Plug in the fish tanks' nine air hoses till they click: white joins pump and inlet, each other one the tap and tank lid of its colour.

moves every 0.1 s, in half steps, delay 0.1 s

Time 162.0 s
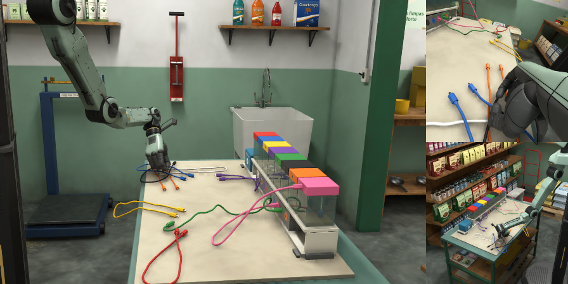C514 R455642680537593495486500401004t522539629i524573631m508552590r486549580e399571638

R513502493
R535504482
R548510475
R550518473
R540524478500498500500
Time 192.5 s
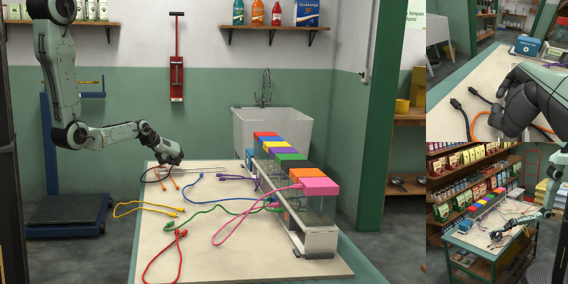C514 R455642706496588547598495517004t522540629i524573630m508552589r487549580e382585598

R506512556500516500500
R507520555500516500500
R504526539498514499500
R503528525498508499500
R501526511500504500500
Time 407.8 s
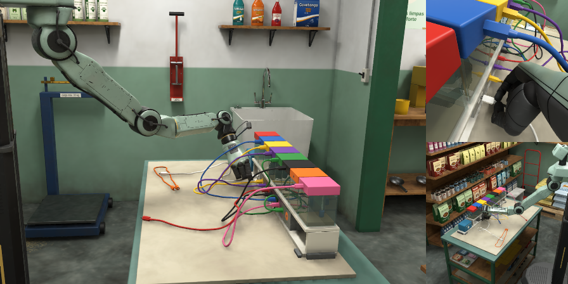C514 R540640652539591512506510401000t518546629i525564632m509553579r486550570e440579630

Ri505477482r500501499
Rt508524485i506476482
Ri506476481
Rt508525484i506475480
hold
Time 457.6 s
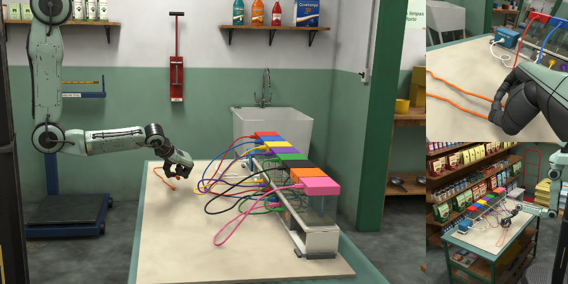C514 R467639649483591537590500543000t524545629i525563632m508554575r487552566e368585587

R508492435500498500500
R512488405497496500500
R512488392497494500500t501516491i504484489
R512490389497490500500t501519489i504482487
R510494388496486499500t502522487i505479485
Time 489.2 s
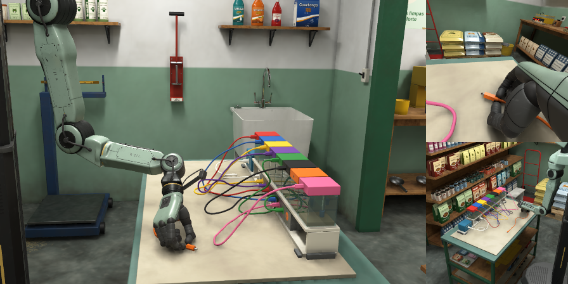C514 R484650525540588475454495411004t524540627i524573631m508553590r487548580e390585587

Rt497498502
Rt497498503
hold
Rt497498503
Rt497498503
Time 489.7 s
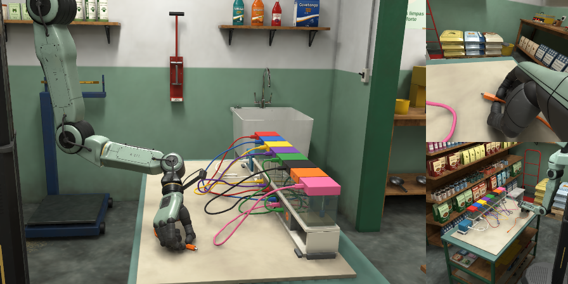C514 R484650525540588475454495411004t523540628i524573631m508553590r487548580e390585587

Rt496498503
Rt496497502
hold
Rt498502501i500497500
R497510500t499504500i500495500
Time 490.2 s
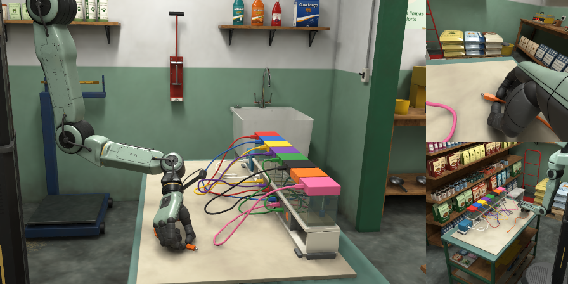C514 R484650525540588475454495411004t523540628i524573631m508553590r487548580e390585587

R497508500i500495500
Ri501495500
Rt499503500i500499500
Rt499503500
Rt499504500
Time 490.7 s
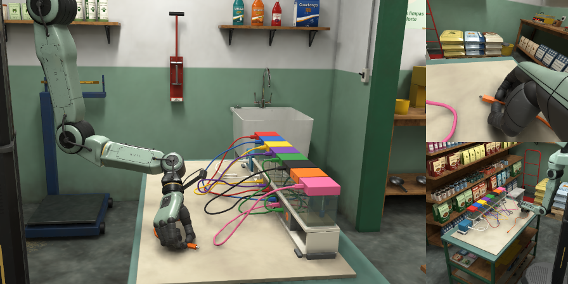C514 R484650525540588475454495411000t523542628i525567631m508553590r487548580e390585587

Rt499504500
Rt499504500i500501500
Rt499503499i501496498
Rt501513493i503485492m500500497r500500497
Rt502523486i505477484m500499496r500500496
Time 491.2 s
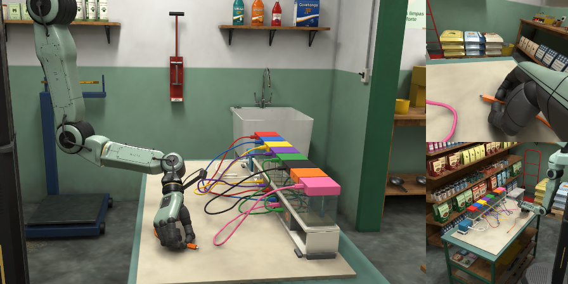C514 R484650525540588475454495411000t524543629i525569631m508553590r487548580e390585587

Rt503528482i506474480m500500496
Ri505477483m500500496r500500497
R497502498t503526484m500500496r500500497
R497494498m500500496r500500497
R500480500m500500496r500501497
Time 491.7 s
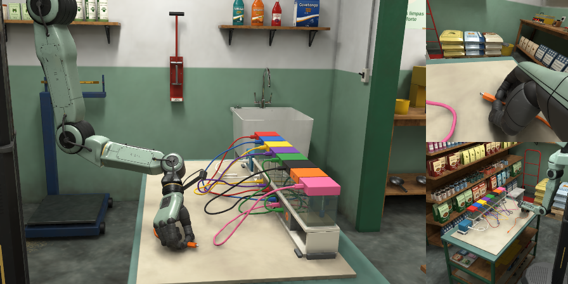C514 R484650525540588474454495411000t523546627i525564629m508553583r487548574e390585587

R506464502t504523486i505478486m500500496r500501497
R510454503t503519489i504481489m500500497r500501497
R512456502t502516491i503485491m500500497r500501497
R510466500t501513493i502488493m500500497r500501497
Rm500501498
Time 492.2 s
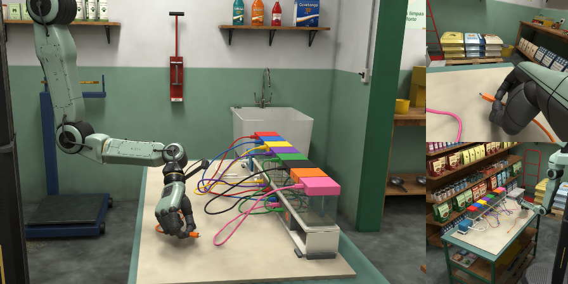C514 R485641525540588474454495411000t523546628i525564630m508553577r487550569e390585587

Rm500502499r500501498
hold
hold
R509494507501496498500
R520490516503492500500
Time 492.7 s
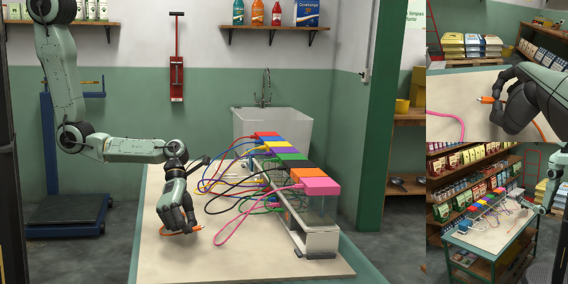C514 R486639525539588474454495411000t522546628i531564630m508554575r487551566e390584587

R537484527506488499500
R554478538510482498500
R565478544514478498500
R569484545516478500500t502514492i496488492r500501501
R575492544517476498500t503517490i497485490
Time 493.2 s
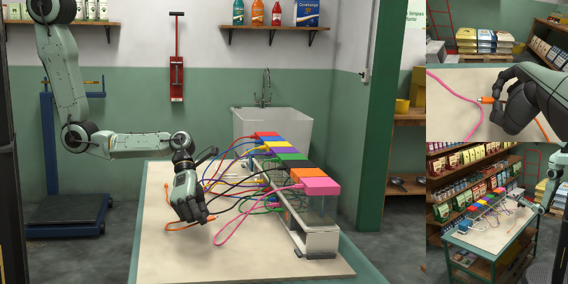C514 R498634534543589487467502406000t522547628i531564630m508555575r487551566e395584587

R577498541518474499500t504520489i499482488
R577504536520474501500t505522487i502479485
R579512533523474500500t506523486i504478484
R580520528523474500500i505479485m500499501r500499500
R580524525520476501500t506520488i504481487m500499502r500499501
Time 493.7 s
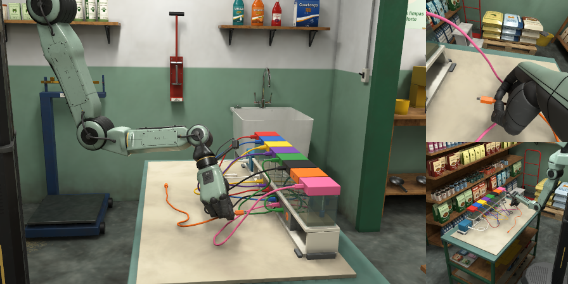C514 R519635546543589513490519402000t519548627i525563630m508555575r487552567e409580584

R578528524517480501500t505517491i503484490m500499502r500499502
R578530521514484501500t505515492i503486491m500500502r500499502
R570526515509490502500t505512494i502488493m500500503r500499502
R563520507504496501500t505509496i502491495m500500503r500499502
R552514503t504507497i501493496m500499503r500499503
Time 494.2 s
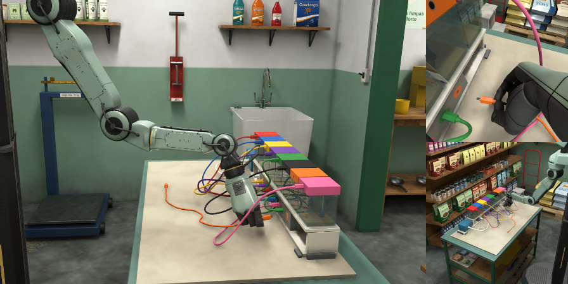C514 R541642554537587533506533406000t519548628i526563630m508553578r487550570e430570580

R535506498500500500500t503504498i499496498m500499503r500499503
R518502497500500500500t503505498i499495497m500500503r500500503
Rt503504499i500496498m500500503
Rt504505498i501495497r500500502
hold
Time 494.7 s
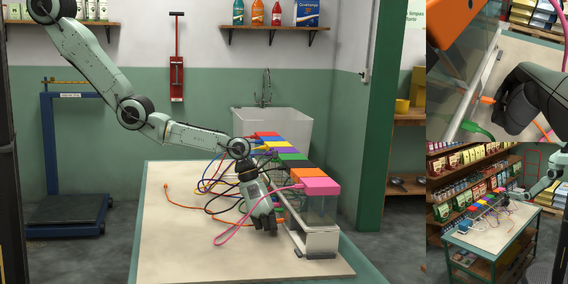C514 R550644554537586534506534406000t519547629i525564631m508553583r487550574e441562578

Rt504506497i501494496m500500499r500500499
Rt504507497i501493496
R500496503m500500498r500500498
R498488506t505508496i502492495m500500498
R498488506t505509496r500500498
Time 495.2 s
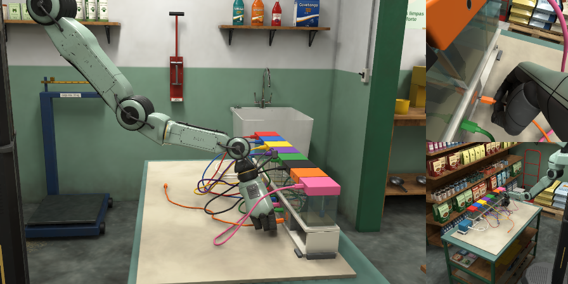C514 R549644554537586534506534406000t519546628i525564632m508552583r487549573e441563578

Ri502491495m500500498
Rt504510496i501490494r500501498
Rt504510495m500501498
Rt504511495i501489493
R503498500r500500499
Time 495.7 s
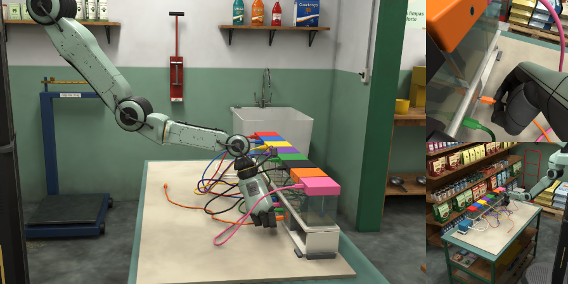C514 R549642555537586534506534406000t519547628i525564632m508553580r487550571e440563579

R506498499t505512494i503488493m500500499
R510498500i503488492m500500498r500501499
R512498502t505513493i503487492r500501499
R509498502r500501499
Rt505510495i502490494
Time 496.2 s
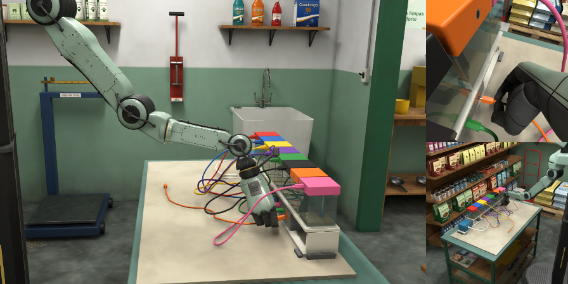C514 R551642555537587534506534406000t519547628i525564631m508553578r487551569e442562578

Rt504507497i501493496m500500502r500499501
Rt504504498i501495497m500499504r500498503
Rm500499505r500498504
R507498503i501495497m500500505r500499504
R509496505r500500503
